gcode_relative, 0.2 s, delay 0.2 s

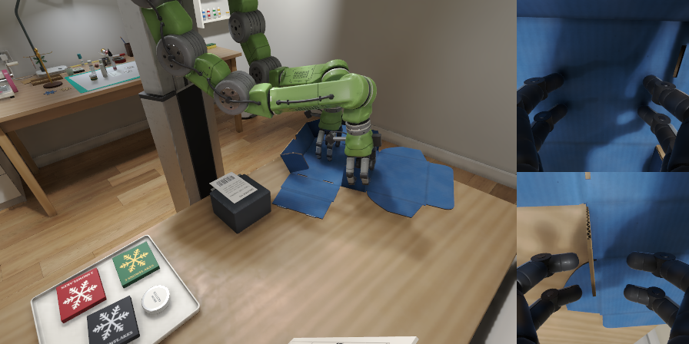R 608 -98 47, 21 6 -98, -1 100 6, 42, tips 19 -29 131, 18 29 130, -18 28 130, -18 -30 131. L 468 50 18, 1 0 -100, 0 100 0, 79, tips 18 48 147, 18 -47 147, -18 -47 147, -18 48 147. Base. Camera 666 -798 554, -40 70 -59, 89 46 -6

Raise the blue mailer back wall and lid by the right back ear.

T1 G91 G1 X1.9 Y0.2 Z0.0 A0.0 B-0.2 C-0.4 S42.6
T2 G91 G1 X0.7 Y0.5 Z-0.5 A0.0 B0.0 C-0.3 S81.0
